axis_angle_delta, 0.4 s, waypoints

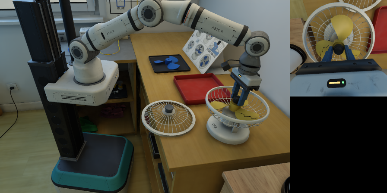R 742 -201 166, -1 0 -100, -30 95 0, 39. Base. Camera 464 -886 630, -10 81 -58, 99 13 2

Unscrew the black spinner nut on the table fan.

position: 0.0 0.0 0.1; rotation: -0.45 -0.33 0.83 0.2; gripper: 2.6
base: 0.0 0.0 0.0
